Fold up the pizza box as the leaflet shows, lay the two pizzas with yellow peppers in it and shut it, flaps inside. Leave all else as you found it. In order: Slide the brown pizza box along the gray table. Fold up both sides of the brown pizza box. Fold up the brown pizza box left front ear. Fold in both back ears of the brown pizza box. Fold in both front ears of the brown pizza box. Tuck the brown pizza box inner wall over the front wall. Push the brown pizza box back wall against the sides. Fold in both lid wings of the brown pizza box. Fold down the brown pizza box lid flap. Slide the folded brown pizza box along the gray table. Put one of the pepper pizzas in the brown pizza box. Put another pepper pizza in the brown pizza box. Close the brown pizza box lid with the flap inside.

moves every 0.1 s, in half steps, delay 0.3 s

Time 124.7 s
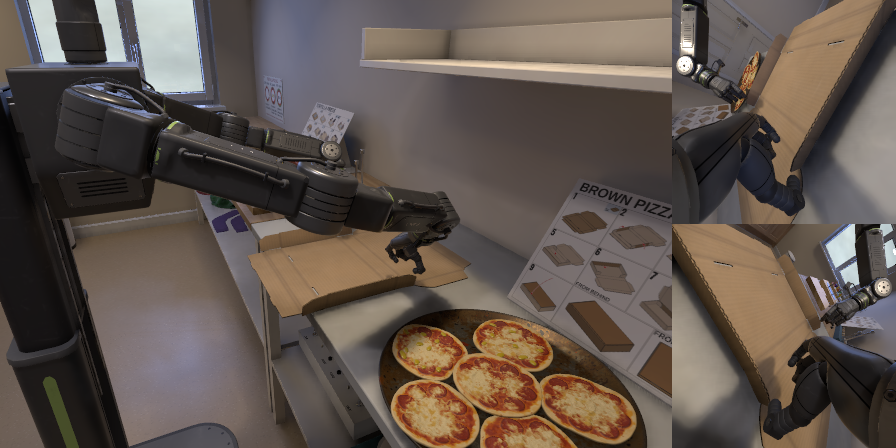C523 R541617457520597514439501579031t513509591i513570591m505536562r491534556l482533550e493549391 L507617529523597506479499598032t513491591i513430592m505463562r492466555l482467550e425553536

hold
R501504490500498500500 L500504493
R503510483 L499512488
R503524486 L501524487
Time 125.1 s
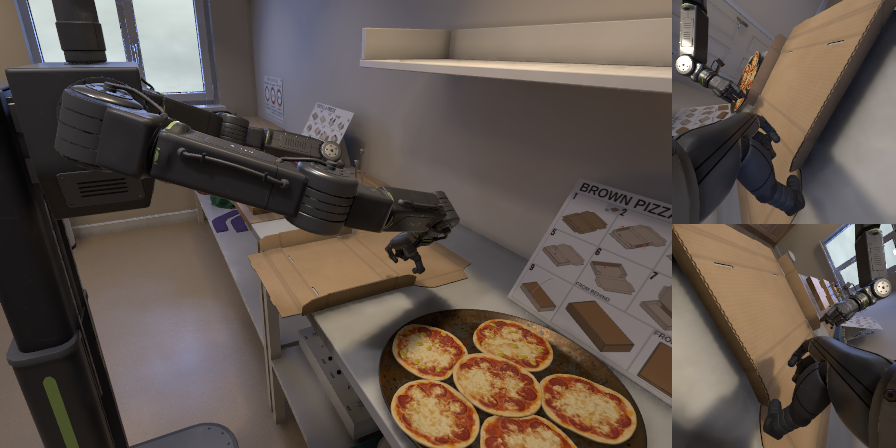C523 R541617456520597514439501579031t513509591i513570591m505536562r491534556l482533550e493549391 L507617529524597506479499598032t513491591i513430592m505463562r492466555l482467550e425553536

R499534496 L501532487
R493544507 L504542485
R491546516497500499500 L505548482
R490542514493500493500 L504542485508500502500
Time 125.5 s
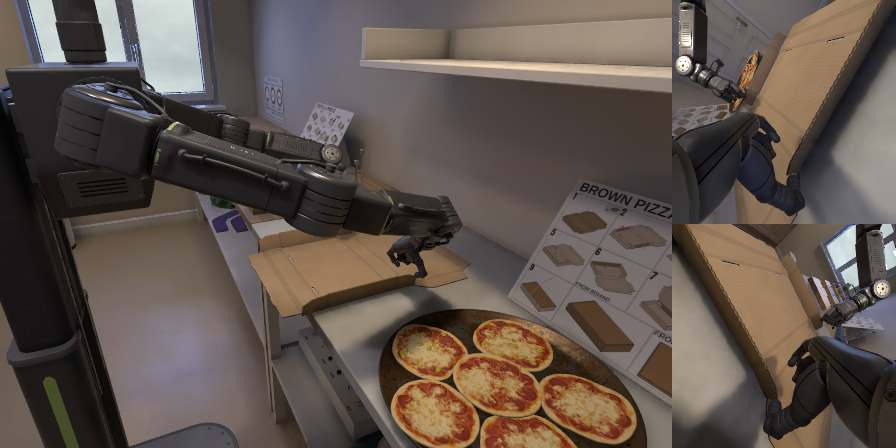C523 R542619455520597514438501579031t513509591i513570591m505536562r491534556l482533550e493550391 L508620527523597506479499598032t513491591i513430592m505463562r492466555l482467550e426554534

R488530515488500489500 L503530483515500504500
R482516531489500491500 L512516468515498504500
R472504552494500494500e493494543 L521506448e524494472
R467502558496506498500e495494529 L522504440504494499500e517498479
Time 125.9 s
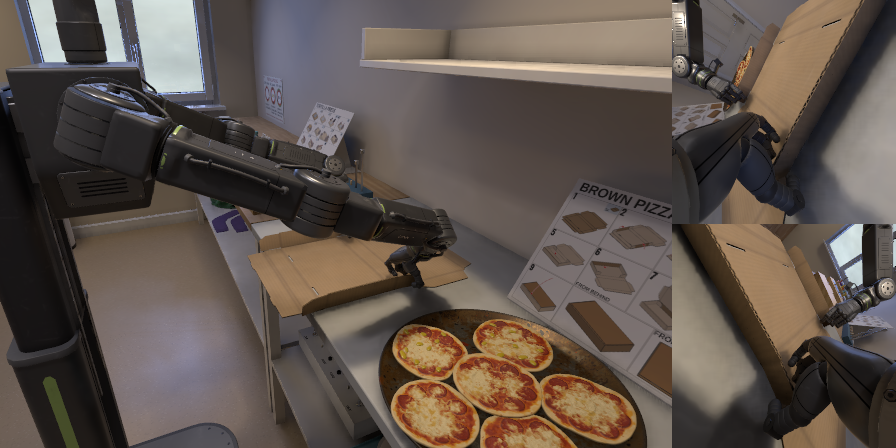C523 R541628457522597511438506578031t513509591i513570591m505536562r491534556l482533550e490555400 L509628525522597509480495598032t513491591i513430591m505463562r492466555l482467550e430557527

R467502551499512498500i500503502 L515504442502488499500i499496502
R467504537500524500500 L506504451500476500500i499495502
R467502527500532500500i499505502 L497504456500468500500
R466502518500542500500t500500499 L493504461500460500500i499493502
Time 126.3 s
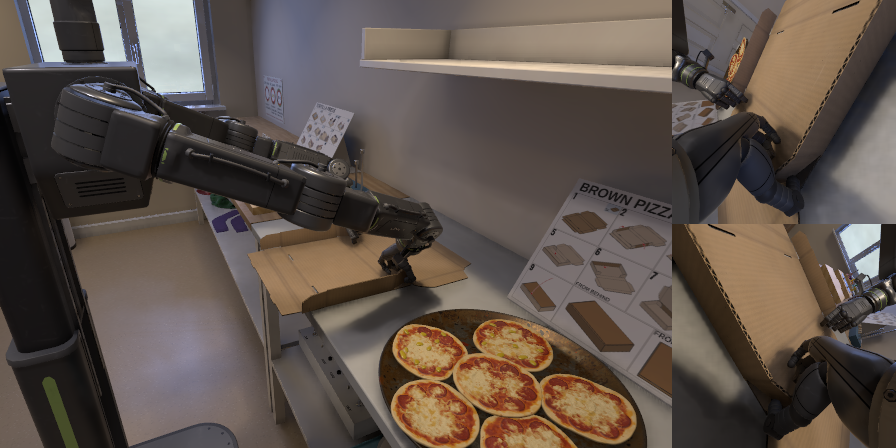C523 R537628466525597507441509580030t513509591i513567590m505536562r491534556l482533550e490553403 L513628517521597514476491597030t513491591i513434590m505463562r492466555l482467550e432557525

R467502512500546500500i499507502 L488504467500454500500i499492502
R471504507502548499500i499507502 L488504474500452500500
R476504504500548500500i499507502e513466484 L488506479500450500500i499492502e488482522
R478504500500548500500t500499500i499508502e514454496 L486506483500452500500t500500501i499492503e493478519
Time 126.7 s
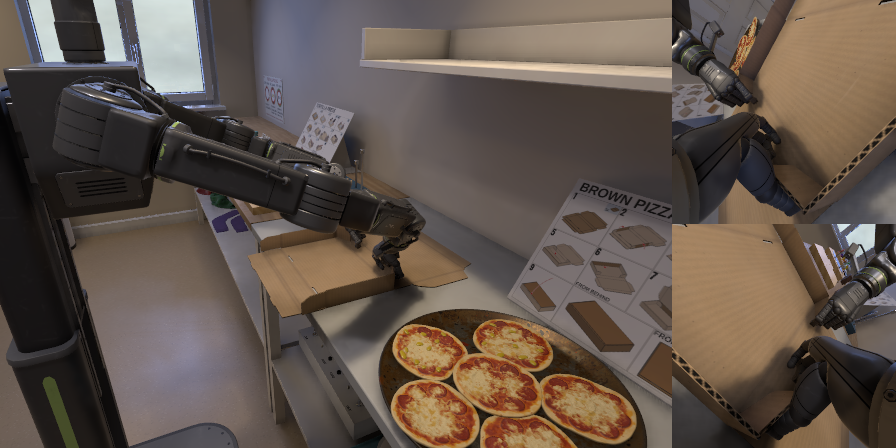C523 R533628469526597502456510589030t513509591i513567591m505536562r491534556l482533550e491552398 L513628511518597517459491591030t513491591i513433590m505463562r492466555l482467550e429557529

R479504497500548500500 L483506485500452500500i499492503
R478504488500550500500e513450506 L476506489500452500500i499492503
R475504481499548503500i499507502e510462501 L468508492501450502500
R477506469499548503500e505482482 L462508501501452502500t500500499
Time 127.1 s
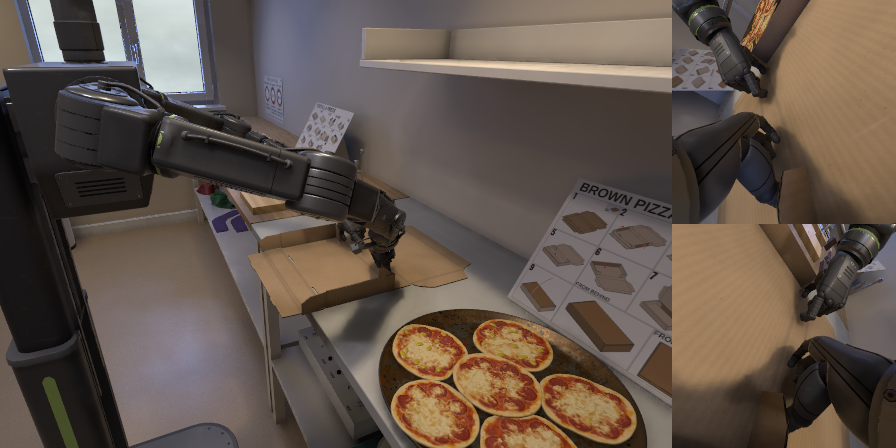C523 R529628470526597495483509598031t512509591i513569591m505536562r491534556l482533550e494546393 L511628508513597522435492576031t512491591i513431591m505463562r492466555l482467550e426554534

R482506462498546501500 L459508510501454502500
R492506455498544501500i500499502 L461508524501458502500t500500499i500501502
R502506453497538499500i501494502 L464508533502462503500t501500500i501506502
R506506462497528499500t501500500i501492502 L476508528501472504500i501509501
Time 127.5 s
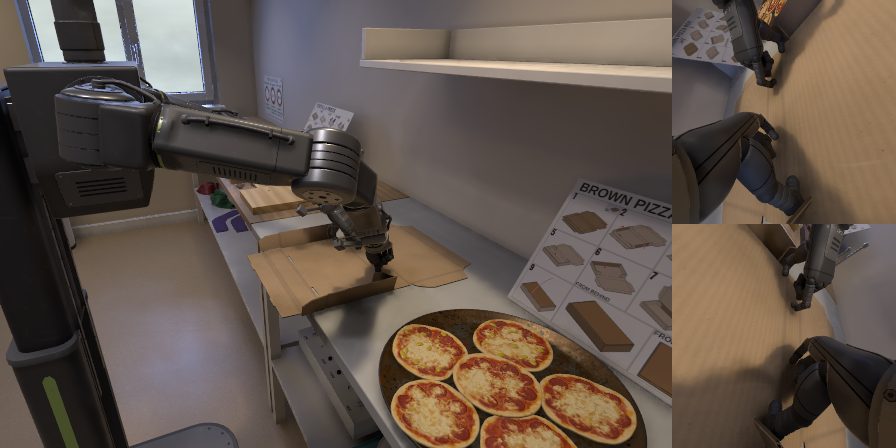C523 R526628467523597489511509599036t512509591i512578592m505536562r491534556l482533550e496539392 L507628508507597524416493554036t512491591i511421592m505463562r492466555l482467550e424552537

R504508481i502491501 L488510518t501501500i502511501
R503508515498494501500i501491500 L514510493502506503500i502511501
R502508547498474501500i501491500 L536508474502526503500i501510501
R508500552500466500500i501493500 L543502474500534500500i501508500
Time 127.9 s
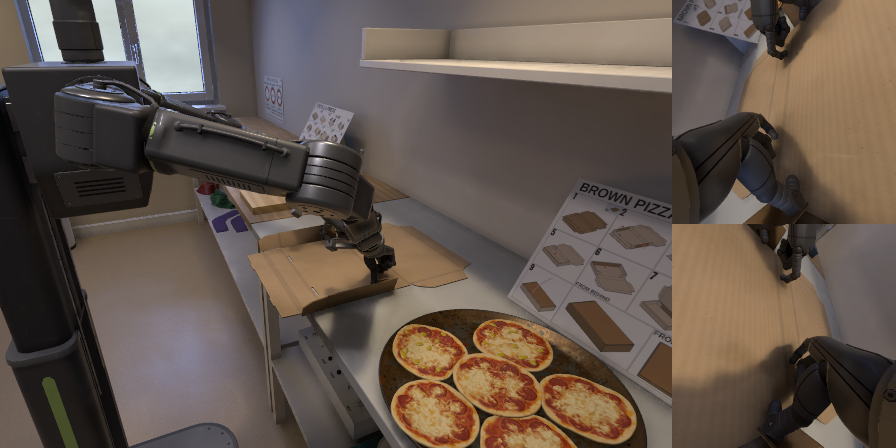C523 R526628460521597485532508595035t513509591i512575592m505536562r491534556l482533550e495542384 L502628512502597524407493536034t513491591i512424592m505463562r492466555l482467550e418554541

R518490541504468499500 L540494488498532497500
R525482527506472498500i500503501e500494526 L535486503496528493500i500497501
R527472518509474499500i500503501 L532474508496526493500i500496501
R517444511506482498500i500504500 L521442506497518495500i500496500
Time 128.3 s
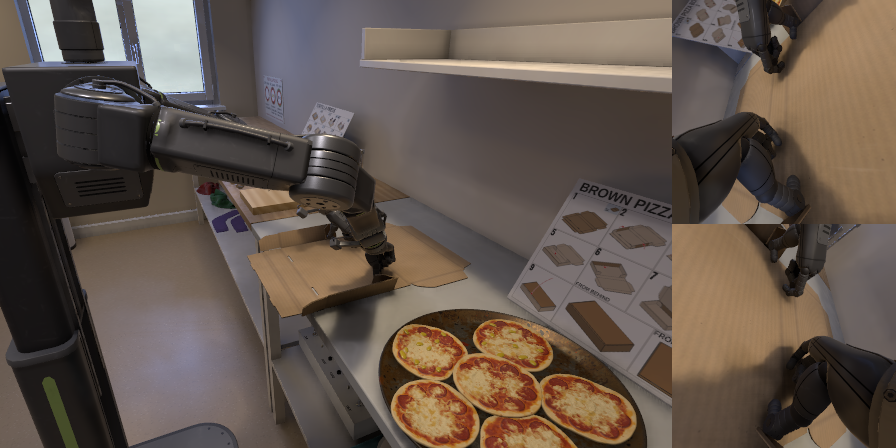C523 R527628467522597488519508598029t513509591i513564591m505536562r491534556l482533550e496540391 L507628509505597524413493548029t513491591i514437591m505463562r492466555l482467550e422553538

R501420497504490499500t499500500 L500418500498510497500e498454523
R465428468503492501500 L452430493499508498500
R428460435501488502500e506452422 L405460486498512501500i499499500
R403488411501486504500e498468403 L369488484497514502500
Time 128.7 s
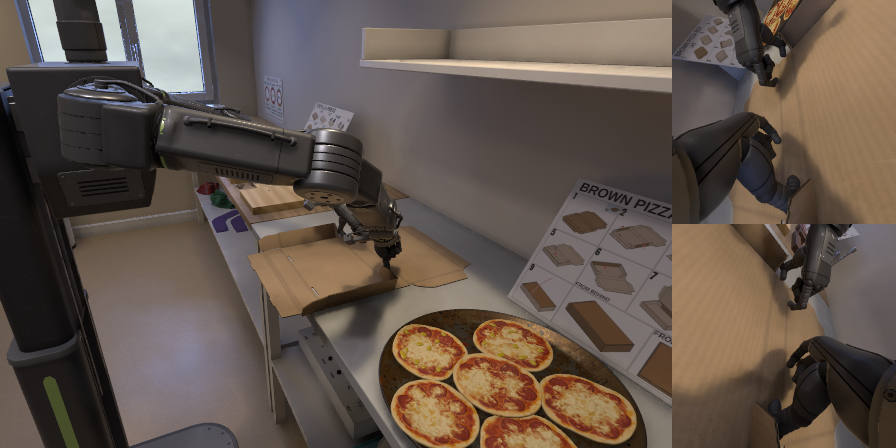C523 R532622470523597495505504600031t513509591i513568592m505536562r491534556l482533550e496539393 L513623510511597521420497560031t513491591i513432592m505463562r492466555l482467550e425550537

R394498402501484504500 L358496481495516503500
R392502399500484507500 L354502479495516503500
R392504399500484507500 L354502479495516503500
R392504399500484507500 L354504479493516504500
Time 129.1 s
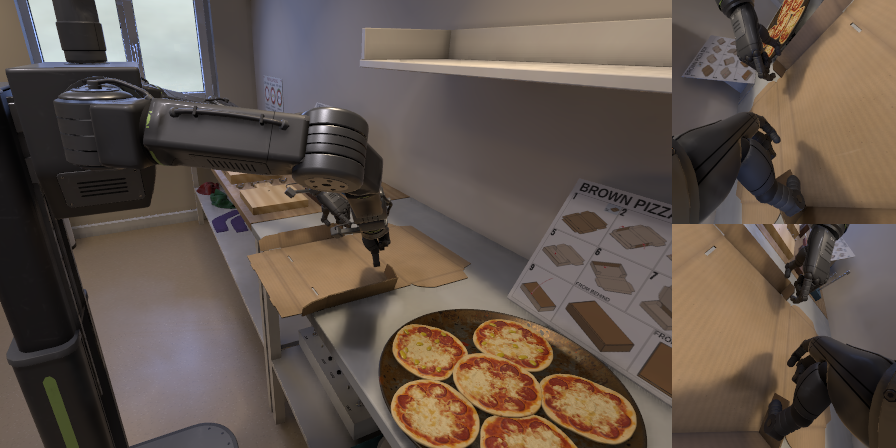C523 R521615460523597497499503600032t512509591i513570592m505536562r491534556l482533550e497530381 L498615508513597519424497565032t513491591i513431592m505463562r492466555l482467550e416544546

R392504399500484507500 L355502481493516504500
R392502401500484507500 L355502481494516506500e404480525
R398502407500484507500e450502406 L362502481496516505500
R427502433501488504500e461502434 L402502486
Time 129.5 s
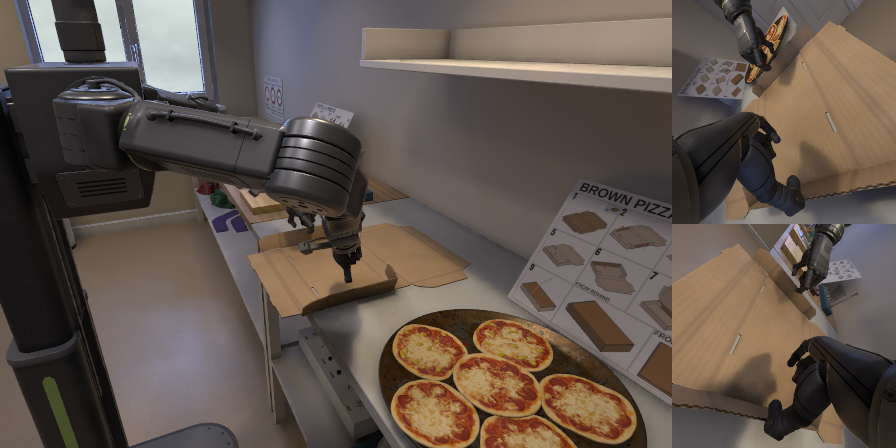C523 R503615443521598500489502599032t512509591i513570592m505536562r491534556l482533550e493530361 L474615505514598515430498572032t513491591i513431592m505463562r492466555l482467550e398543554

R460502464e477506465 L447502489
L483502497498502501500
L497502499
hold
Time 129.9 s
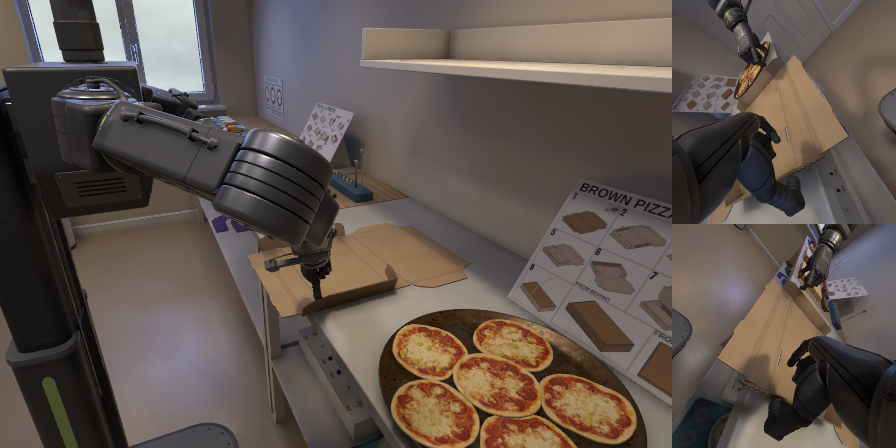C523 R488615429518598502481501598032t512509591i513570592m505536562r491534556l482533550e484531345 L453615502513598512436499577032t513491591i513431592m505463562r492466555l482467550e383540558

R497500499 L497500499
R494508499 L494508499
R493520497 L494520499
R494532502 L497532495
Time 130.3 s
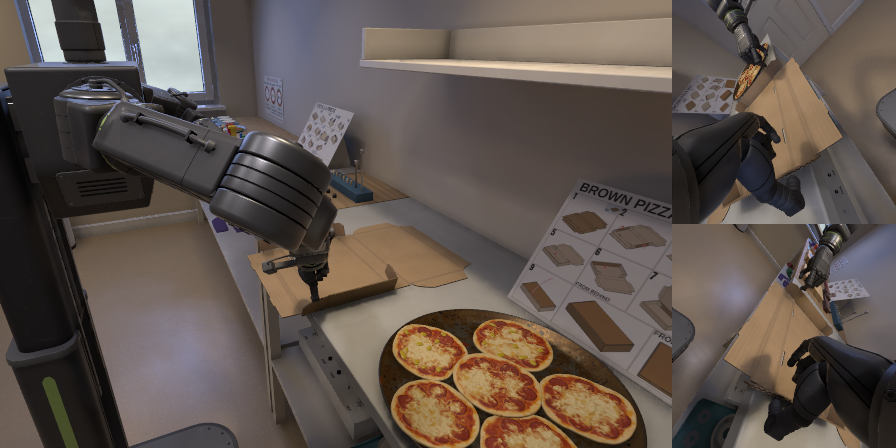C523 R488616429517599502480502598032t512509591i513570592m505536562r491534556l482533550e483531343 L453616502513598512437499578032t513491591i513431592m505463562r492466555l482467550e381540558

R493538504 L500538493
R491546511 L503544486
R489548512497500499500 L503548483501500502500
R489542512492500498500 L503542483506500506500
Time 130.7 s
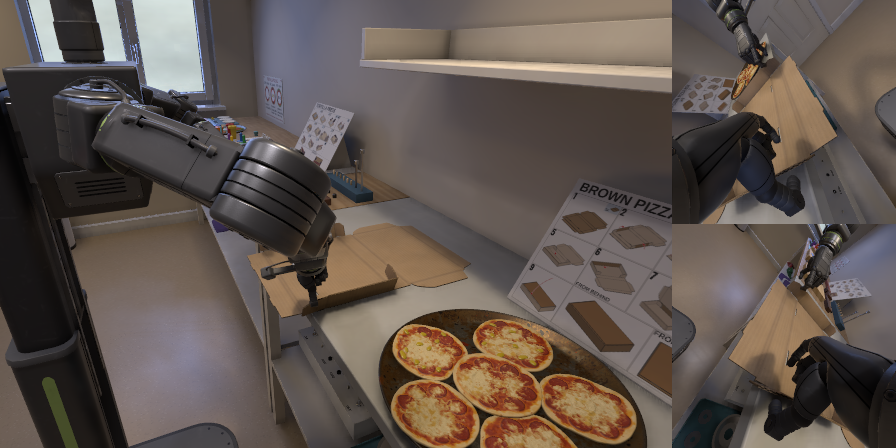C523 R487619429517599502480502598032t512509591i513570592m505536562r491534556l482533550e484533344 L452620502513599512437499578032t513491591i513431592m505463562r492466555l482467550e382542558

R490532514486502497500 L504532485513500508500
R482518534488504496500 L514518467513496508500
R472508555492506498500 L525508447508494504500
R473502564497502499500 L531504441501498502500i500497501
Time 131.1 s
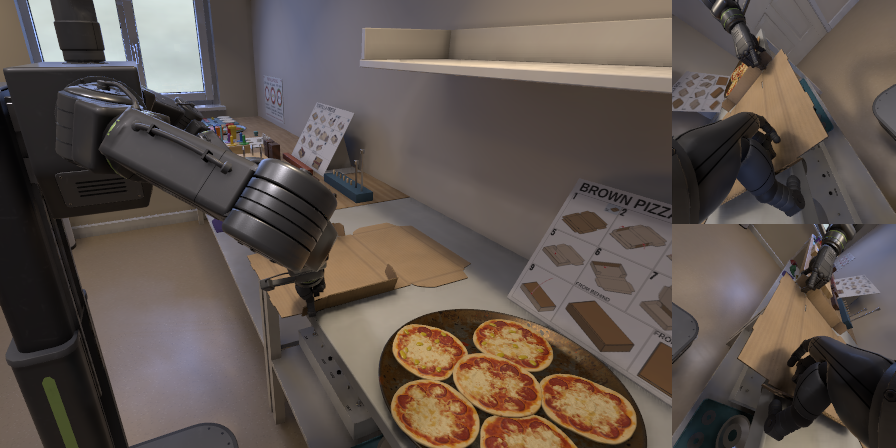C523 R485627431517598499480504598032t512509591i513570592m505536562r491534556l482533550e485539348 L453627499511599513437496578032t513491591i513431592m505463562r492466555l482467550e385547556

R482502560500494500500i499504501 L535504451500506500500i499495501
R493502550500482500500 L535504462500518500500t499499500i499494502
R498502544500470500500t501500500i499505501e531476566 L534504472500530500500i499493502
R503502537500460500500i499506502 L532502479500540500500i499492502
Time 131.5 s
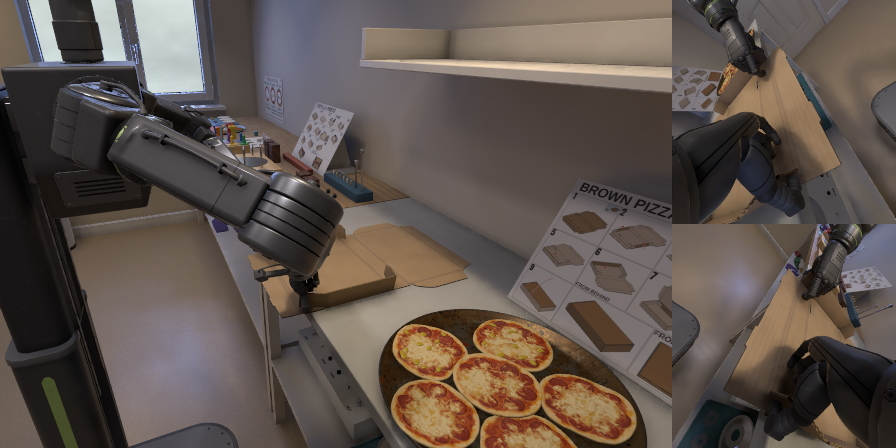C523 R481628440518598494482509598030t512509591i513566591m505536562r491534556l482533550e488545357 L458628491508598517436492577030t513492591i513434590m505463562r492466555l482467550e394553552

R508502531499454498500t501501500e535446578 L530504487501546502500
R513502523499452498500i499507502e526454569 L526502492501548502500i499492503
R515502519499452498500e518468556 L522502497500550500500i499492503
R519502514499452498500t499500500i498508502e507498532 L521504503500550500500
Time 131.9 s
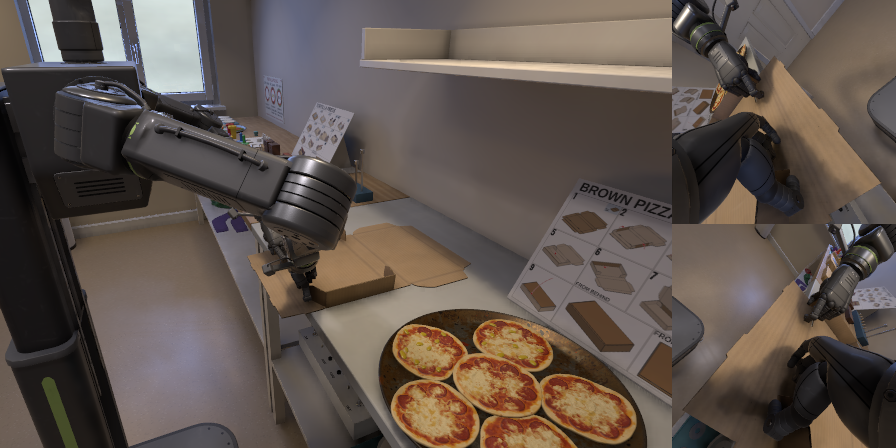C523 R481628446519598498465509593031t513508591i513567590m505536562r491534556l482533550e492542365 L463628487511598516450492586030t512491591i513433590m505463562r492466555l482467550e402551550

R520502513499452498500i499507503e499520513 L520504508502548499500i498491503
R522504507500452500500i499507503e495532503 L520506513503548501500
R527504504500452500500 L521504517503546501500
R532504498500458500500 L521506524501540502500
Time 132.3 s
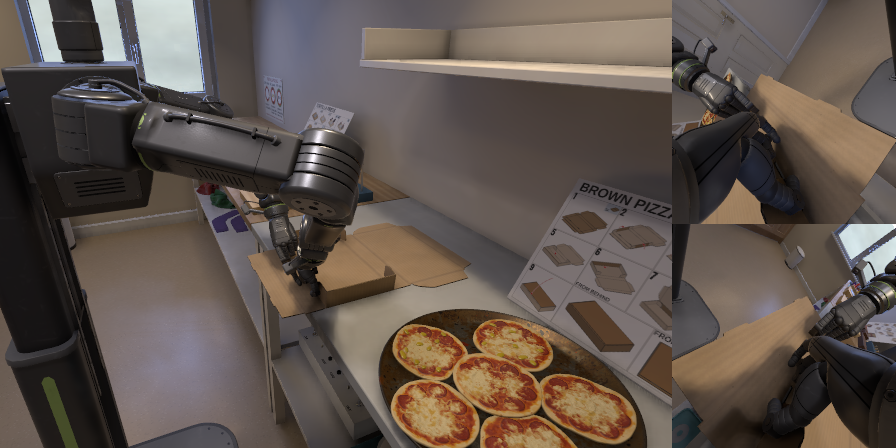C523 R484628450520598504438510578031t514509591i513570590m505536562r491534556l482533550e495537374 L467628487515598511481492598031t513491591i513431591m505463562r492466555l482467550e412544548

R536506496500468500500t499500500 L520506530500532500500t500501500
R530506495i500501502 L515508526i500498502
R518506495499494498500t499500500i500497502 L508508516503506501500i500502502
R494508499498514497500i501493502 L497508495504486499500i501507502
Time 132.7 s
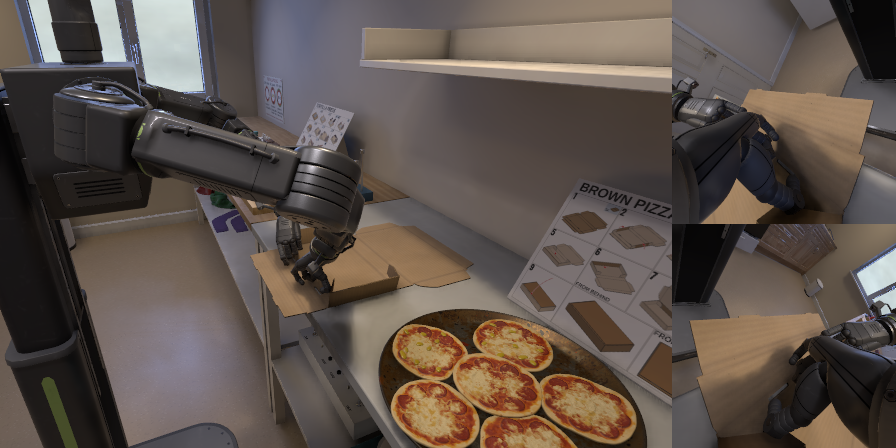C523 R488628451518598509422509561034t513509591i512575592m505536562r491534556l482533550e494541374 L470628489517598507503492600034t513491591i512424591m505463562r492466555l482467550e414545547

R472506502496528498500i501490501 L485508477504472499500i501510502e502484503
R464500500500534500500i501489501 L477502472500466500500t499500500i501511502e500476507
R466494492502530503500t500499500i501492501 L471494478496470501500i501508501e491480511
R470486487506526506500 L468488485493474500500i501505501
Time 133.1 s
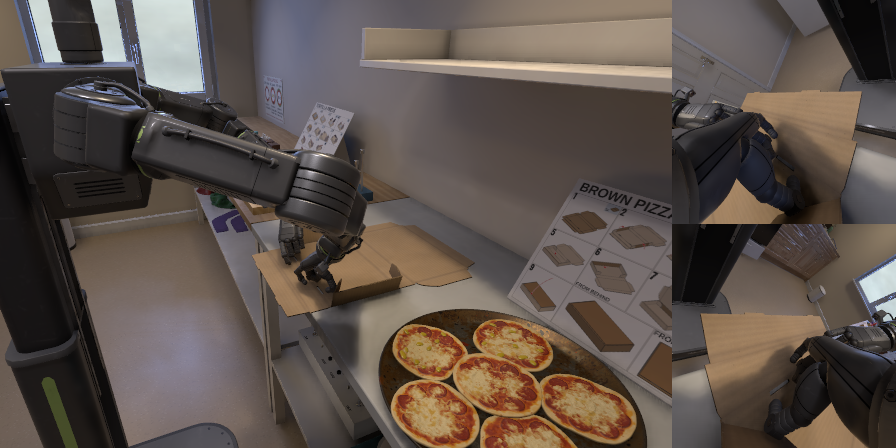C523 R489628451517598509421508561035t512509591i512577592m505536562r491534556l482533550e494542374 L471628490518598507504492600036t513491591i512422592m505463562r492466555l482467550e414546546

R471474485506522506500 L470476487492478498500
R479444490505516504500i500502499e501460476 L480444492494484499500i500499499
R486418493503510501500 L492414498t501500500
R473428484504510492500i500503499e495456460 L510410522507494503500i500497499
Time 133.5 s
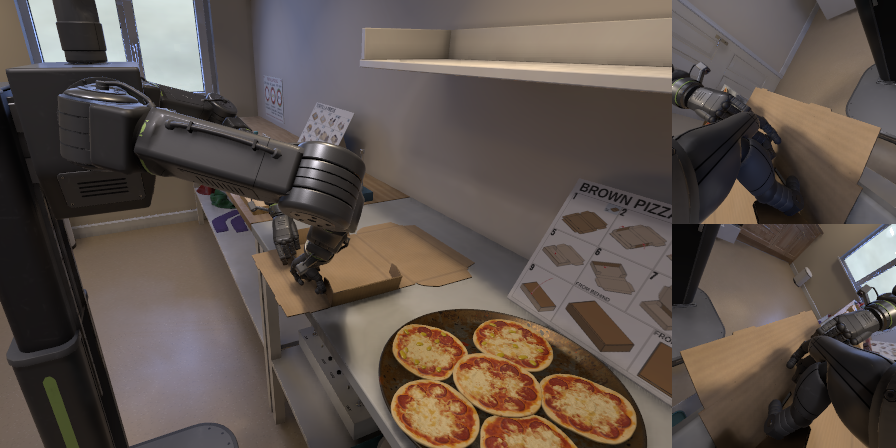C523 R484627450516598507433505574030t512509591i513567593m505536562r491534556l482533550e494539371 L467627487516598507486495599031t512491591i513433593m505463562r492466555l482467550e413543548

R449458474508516483500e482500440 L524426544513496506500
R432488463512520478500 L538450561519494507500
R430500460515524476500 L550470568520494508500
R437508455516526473500 L558490570522494507500e530482487
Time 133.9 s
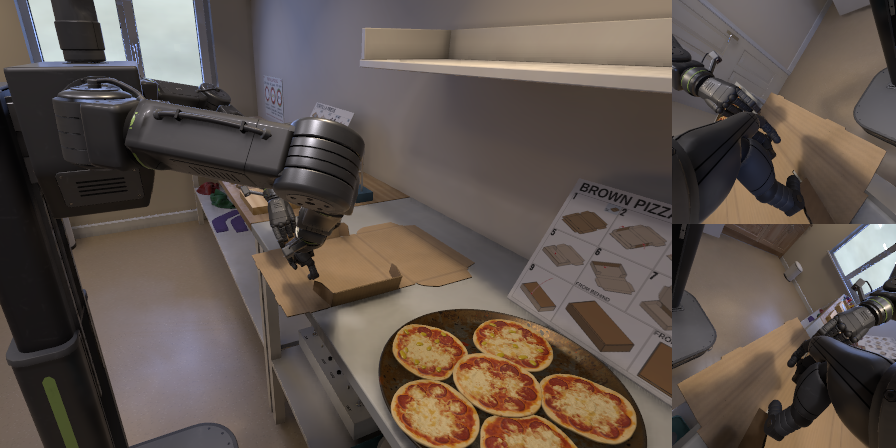C523 R480616448518598509439505579032t512508591i513569592m505536562r491534556l482533550e494531366 L466614488516598508480495598031t513491591i513431592m505463562r492466555l482467550e409536552

R444516451516526473500 L562506569523494509500e540488481
R455526446516526473500 L564520568522494507500e546498475
R465530447514524474500 L560526561522494507500e546508472
R477524462509516482500 L540522543515496504500e538506477
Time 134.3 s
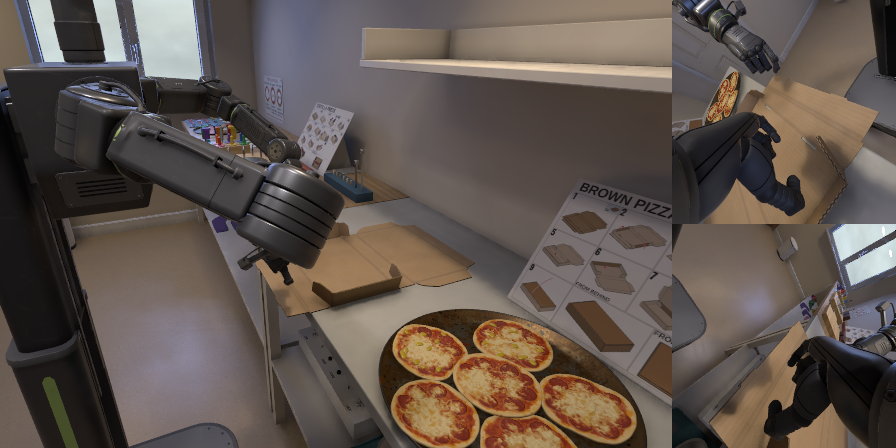C523 R469616441534593512451506587032t512508591i513570592m505536562r491534556l482533550e487541352 L474609500511597520478483596032t513491591i513430592m505463562r492466555l482467550e411531552

R487512480505508489500 Le518506488
L504504507
hold
hold
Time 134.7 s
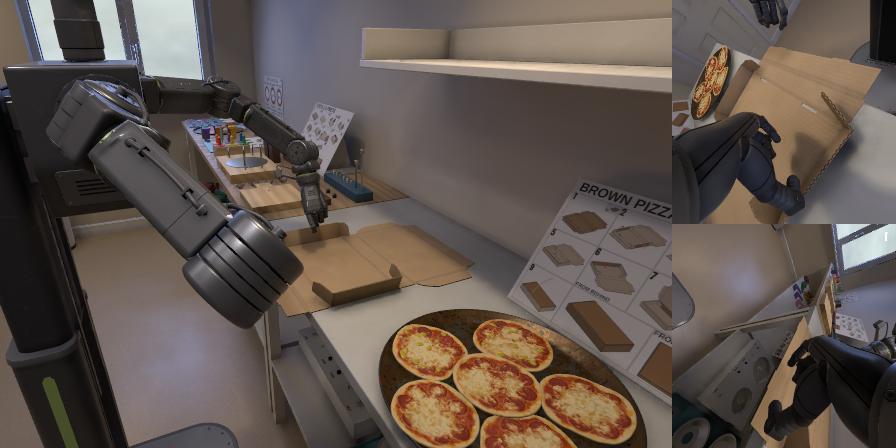C523 R464620432547587513464505593032t512508591i513570592m505536562r491534556l482533550e475552340 L484613510506595531476472593032t513491591i513430592m505463562r492466555l482467550e418531547

R499506498502500496500t501498502i500503503 L502512499t499502502i499497503
R499514496503500491500t501493508i500508510 L503524498t499507508i499492510
R499530496504500488500t501490512i500513513 L503534498t500511512i500487513
R498544497506500487500t499485510i500512509 L501536497t499515510i500487509
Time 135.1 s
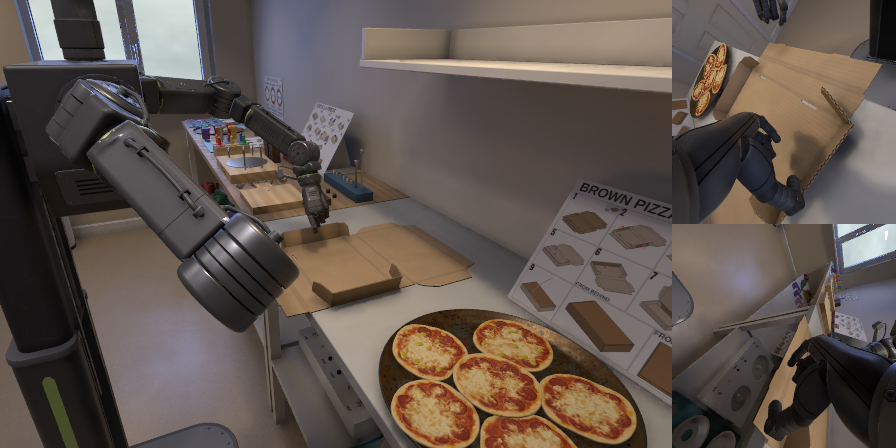C523 R464620432548587513464506593032t512508591i513570592m505536562r491534556l482533550e475552340 L484613510506595531475471593032t513491591i513430592m505463562r492466555l482467550e418531547

R500552500t500487505i500508503 L499534498t501513505i501492503
R505550504503500493500t500492501i500505499 L497534499t501507501i501495499
R510536508t500496499 L497530499t500504499
R514520507t500499500 L497528499
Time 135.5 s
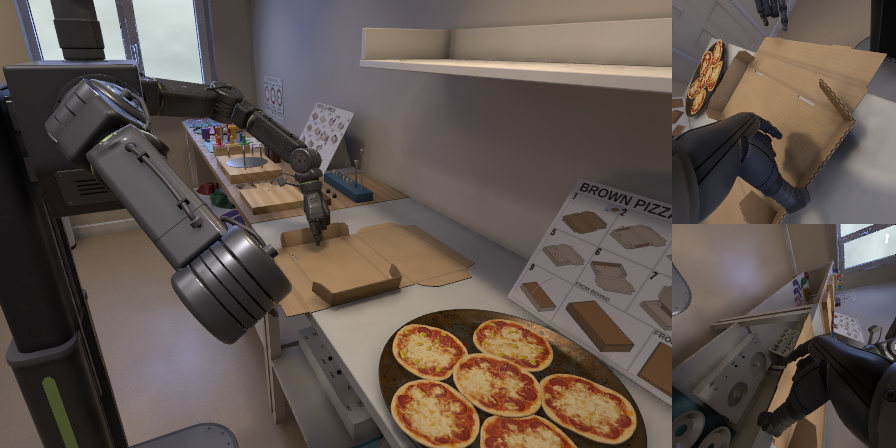C523 R464625432554583516464505593053t513495603i512585605m505536562r491534556l482533550e473555340 L485619510506595531475471593053t512505603i512414605m505463562r492466555l482467550e420535546

R517508508 L498524501i500498499
R521502510 L499526503503502501500
R521494510 L505526504504514502500i501496499
R520484508501500497500 L511526505505526504500i501494498e522510483
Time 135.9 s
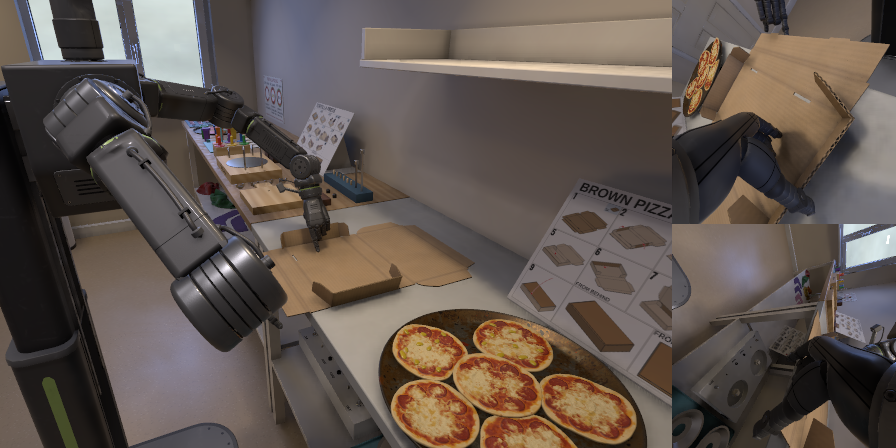C523 R466631433555582516464505593059t513490603i512587605m505536562r491534556l482533550e472559342 L485623510507595530475473593059t513511603i512414605m505463562r492466555l482467550e420538545

R516472506507498496500 L513526506507534503500t500499501e521514481
R515462504514500496500 L515524504508536502500i502493498e524516479
R520454501517500501500 L514524503508534502500i503493498e528516477
R526452500517500508500i499504499 L513522501509534503500i504494499e527514475
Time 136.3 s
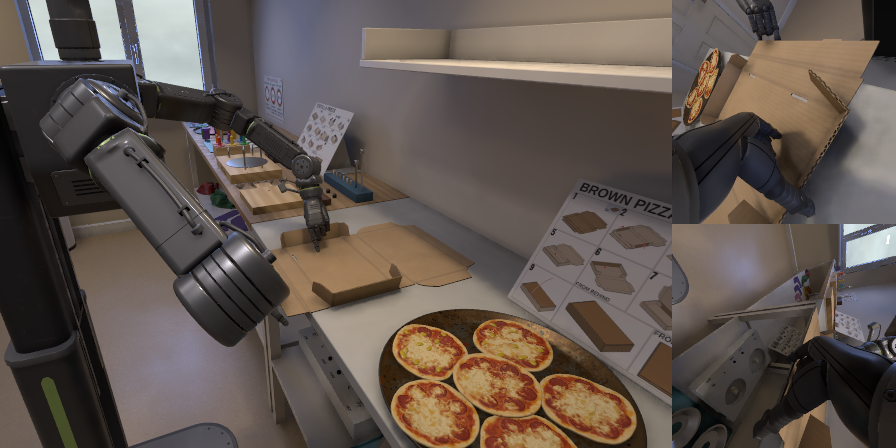C523 R469630434556581517464506593059t513490603i512587605m505536562r491534556l482533550e473558343 L485623510510596527484475596060t513511603i511414605m505463562r492466555l482467550e420539544

R535452498511500517500 L513524498511532502500t499497501i505495499e527512475
R542452498505498526500i498504498 L512522497511532502500t498496501i507496499
R549454498502494532500 L509522499510528501500
R556458501503488537500i497502499 L506524498508522502500i508496499
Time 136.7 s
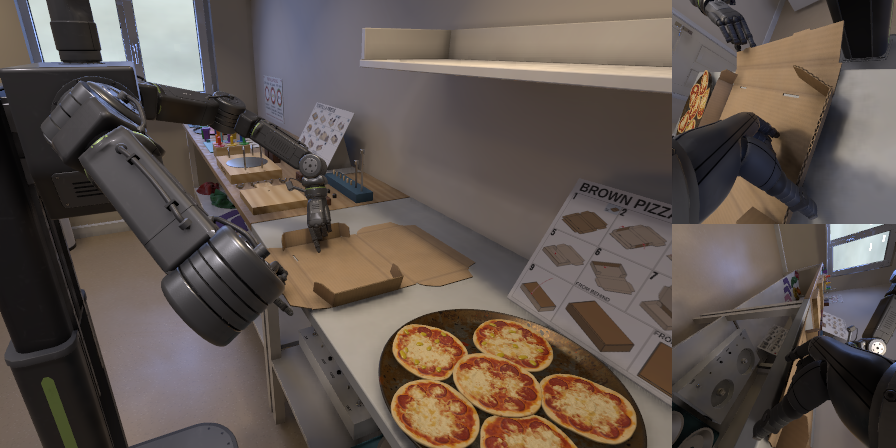C523 R473621435554581525464496593060t513490603i515588604m505536562r491534556l482533550e472553338 L488623510516596524506475597062t514512603i509411603m505463562r492466555l482467550e423542542

R560462504505484540500 L504522499508516502500t497497500i510498500
R567464504507482539500i496499500 L502522499511514502500i510499501
R568468501508486531500i496497501e566380574 Lt496498500i511500501
R560480494504488524500i496496501e542416556 Li512501502
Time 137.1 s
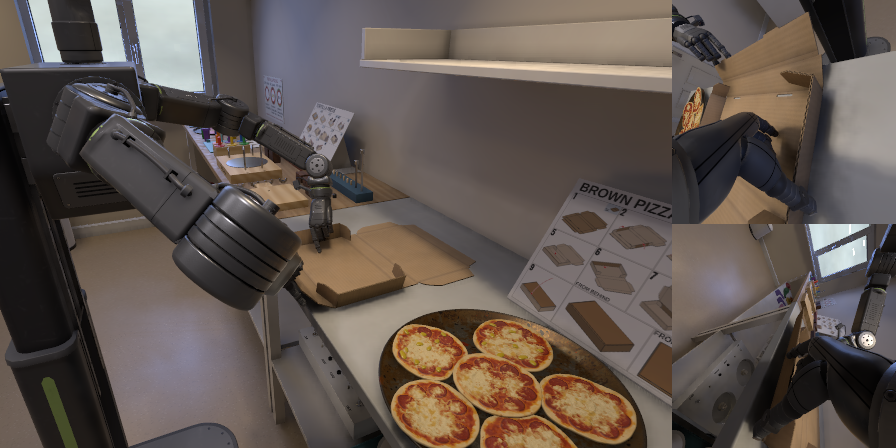C523 R480615435535589529459487590063t513490603i515593602m505536562r491534556l482533550e479539339 L490623510520596521519476595061t514510603i509408602m505463562r492466555l482467550e425543540

R544492490502488521500i496495501e517474525 Li513502502
R529500490499490517500i496495501e508496512 Li513503502
Ri496497501e503504505 Lt498498500i514504502
R511502498499498506500 Lt498497500
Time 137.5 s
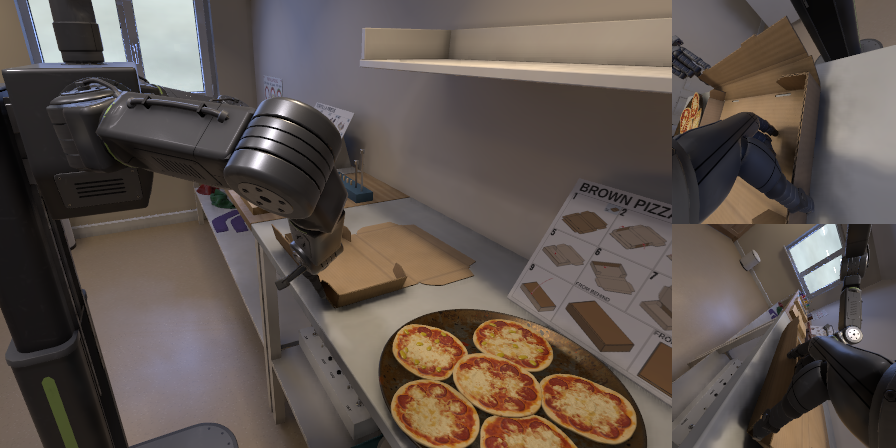C523 R488611436519592535455477586062t513490603i514591603m505536562r491534556l482533550e487525348 L491623510520596521522475594061t513509603i509408602m505463562r492466555l482467550e426543539

R504502499 Lt499497500i514504503
hold
Rm500500501 Li514505502
hold
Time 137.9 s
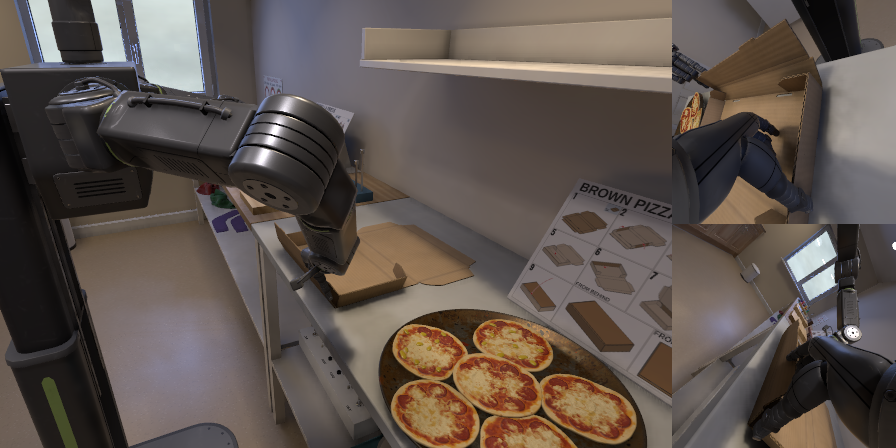C523 R490611434512593535452474584060t513490603i513588604m505537562r491534556l482533550e488524350 L491623510520596521521475594059t512508603i511409602m505463562r492466555l482467550e426543539

Li514506502
Ri497499500 Lt499499501
Rm500499501 L492524503i514508503
Li513510504
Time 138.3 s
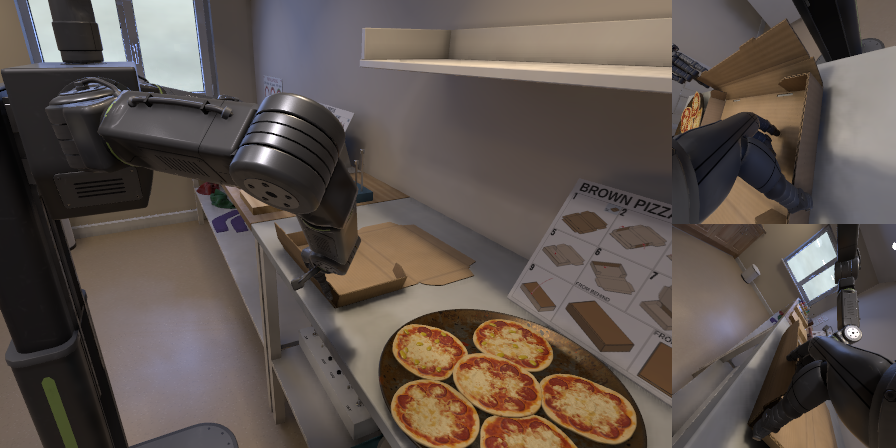C523 R491611434512593535452474584061t513490603i513589604m505537562r491534556l482533550e488524350 L491623510520596521521475595058t513507603i511409602m505463562r492466555l482467550e426543539

Lt499499500i513512504
Li512514505
Li512515504
Ri497500500 Li512515504
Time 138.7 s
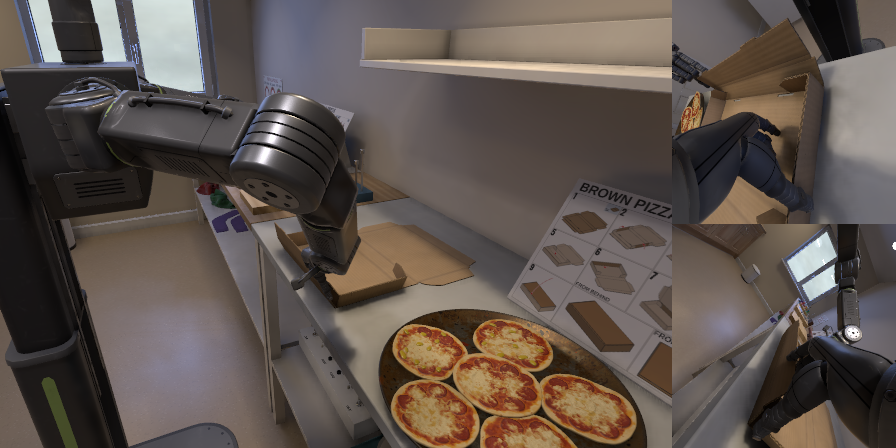C523 R491611434512593535452474584060t513490603i513588604m505537562r491534556l482533550e488524350 L491623509520596521521475595059t513508603i512410603m505463562r492466555l482467550e426543539

hold
hold
hold
Li512514504
hold
hold
Ri498501499
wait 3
Li513514504
Ri498502499
hold
Ri498503499
Li511514503
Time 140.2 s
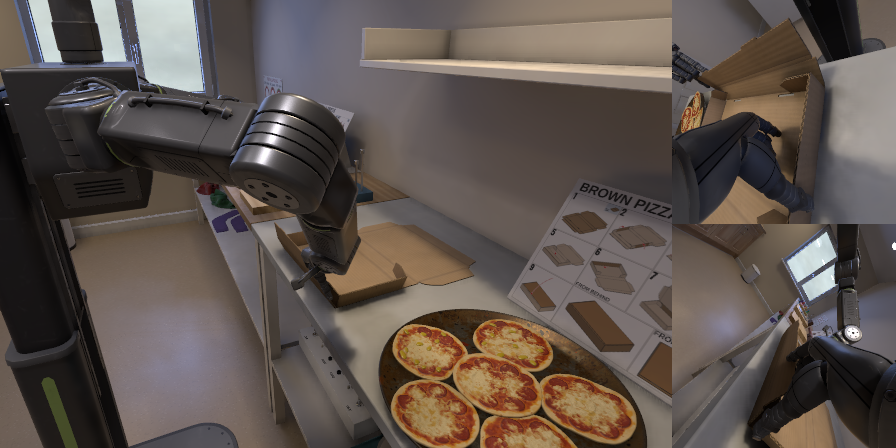C523 R491611434512593535452474584060t513490603i513588604m505536562r491534556l482533550e488524350 L491623509520596521521475595058t513508603i514412604m505463562r492466555l482467550e426543539

hold
Lt498498500i511513503
hold
Li511514503
hold
Li510514503
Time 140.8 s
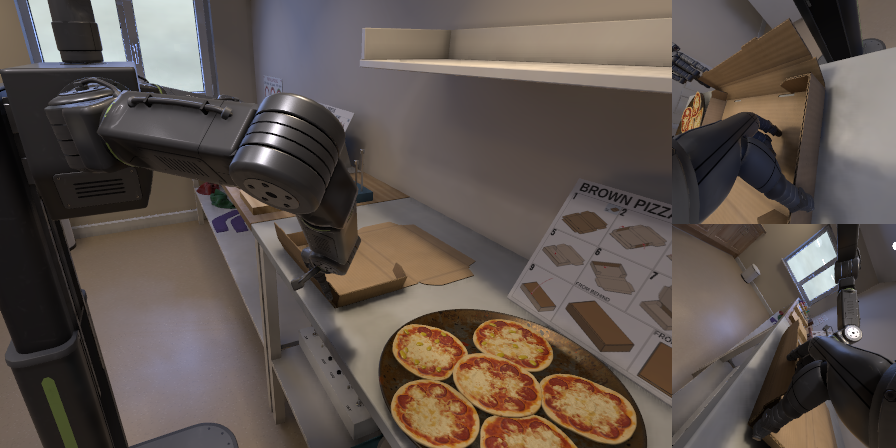C523 R491611434512593535452474584061t513490603i513589604m505537563r491534556l482533550e488524350 L491623509520596520521476595057t513507603i514412604m505463562r492466555l482467550e426543539

Rm501499500
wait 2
Rm500499500
Ri498501499 Li508511503
Li506509502
Li505509502
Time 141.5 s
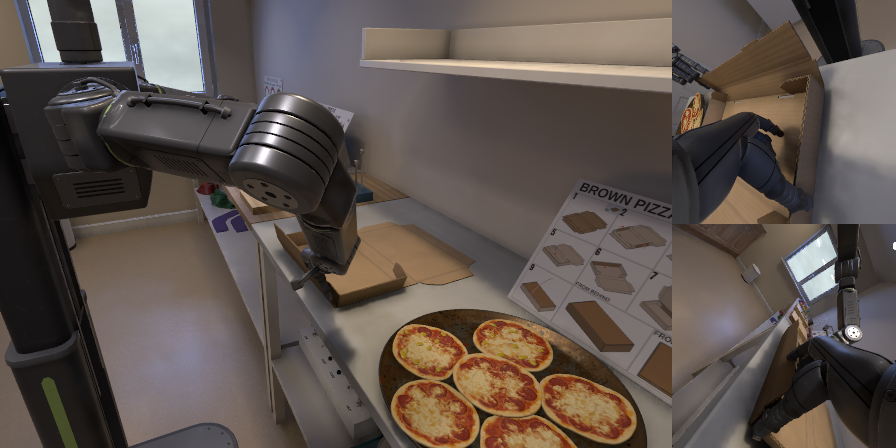C523 R491611434512593535452474584060t513490603i513589604m506536562r491534556l482533550e488524350 L491623509520596520522476595055t513507603i517416605m505463562r492466555l482467550e426543539

Rm499500500
Ri498500500 Li504508502
hold
Li504508502
Ri498499499 Li503508501
Rm500501501
Ri498498500
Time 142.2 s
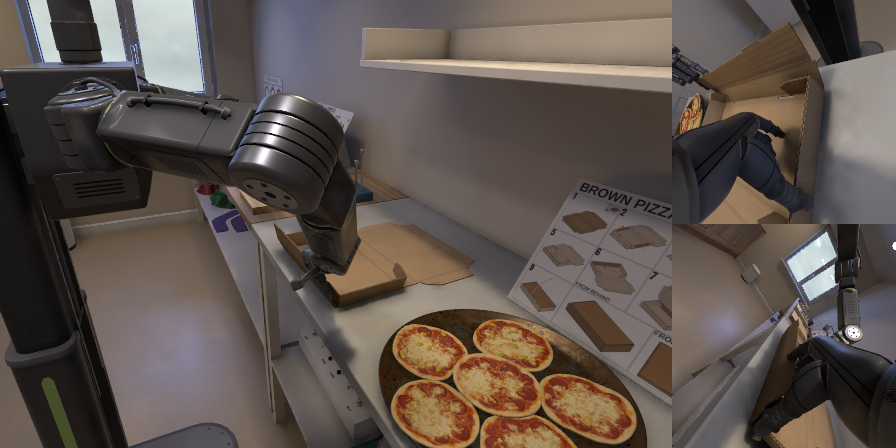C523 R491611434512593535452474584060t513490603i513589604m505536562r491534556l482533550e488524350 L491623509519596520522476594054t513507603i516417606m505463562r492466555l482467550e426543539

Ri498497501
Ri498495502 Li503508502
Ri499493502
Ri499492502
Rm501500501 Li502508502
